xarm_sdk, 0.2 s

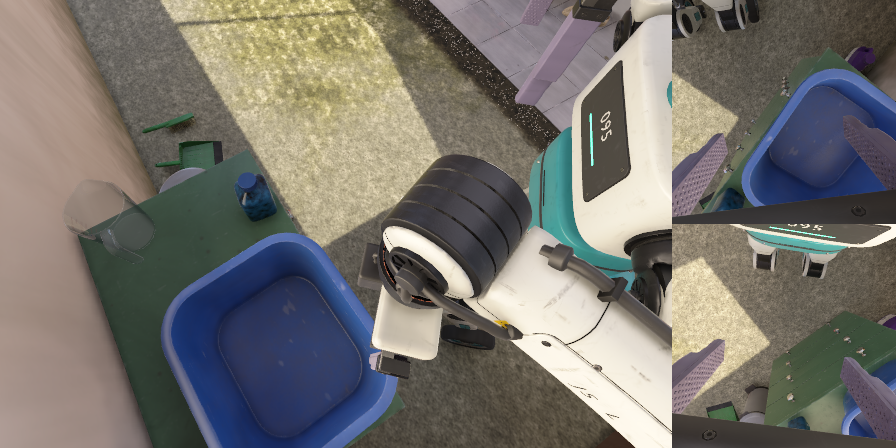R 305 -5 430, 0 0 -100, 0 100 0, 128. L 414 328 329, 0 0 -100, 0 100 0, 128. Camera 458 410 767, 10 -35 -93, -97 -23 -1
right.set_servo_cartesian([305.1, -5.0, 429.8, 179.9, 0.0, 179.9])
right.set_gripper_position(850)
left.set_servo_cartesian([413.9, 327.9, 329.0, -180.0, 0.0, -180.0])
left.set_gripper_position(850)

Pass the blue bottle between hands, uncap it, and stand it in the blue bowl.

right.set_servo_cartesian([327.9, -2.0, 412.8, 179.0, 3.7, 170.9])
right.set_gripper_position(797)
left.set_servo_cartesian([412.8, 314.7, 321.0, -178.9, 3.3, -173.4])
left.set_gripper_position(717)
